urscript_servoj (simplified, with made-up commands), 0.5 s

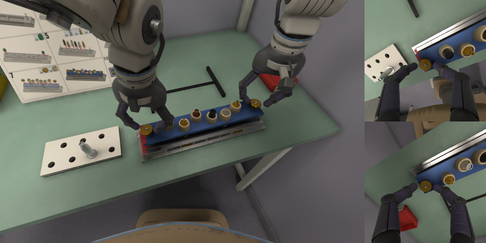R joints 129 20 -117 102 -70 30 92, 395 -191 951, 0 0 -100, 22 98 0, 33, tips 0 -25 146, 0 24 147. L joints 144 -4 -123 112 -43 37 -75, 315 82 951, 1 8 -100, -15 -99 -8, 32, tips 0 25 146, 0 -24 146. Torso joints 422. Base. Head 0 55. Camera 101 -1 1280, 57 0 -82, 0 -100 0
right: servoj([2.2547, 0.3481, -2.0363, 1.7846, -1.2244, 0.5314, 1.6058])
right: rq_move(189)
right: set_thumb([0.000, -0.025, 0.146])
right: set_index([0.000, 0.024, 0.147])
left: servoj([2.5219, -0.0614, -2.1388, 1.9495, -0.7538, 0.6514, -1.3032])
left: rq_move(189)
left: set_thumb([0.000, 0.025, 0.146])
left: set_index([0.000, -0.024, 0.146])
set_torso([0.422])
set_base([0.000, 0.000, 0.0000])
set_head([0.0020, 0.9595])

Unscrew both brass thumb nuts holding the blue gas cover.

right: servoj([2.2015, 0.3648, -1.9816, 1.7854, -1.2733, 0.4834, 2.6632])
right: rq_move(193)
right: set_thumb([0.000, -0.022, 0.146])
right: set_index([0.000, 0.021, 0.147])
left: servoj([2.5658, -0.0522, -2.1889, 2.0446, -0.6386, 0.5351, -2.3411])
left: rq_move(192)
left: set_thumb([0.000, 0.023, 0.146])
left: set_index([0.000, -0.022, 0.146])
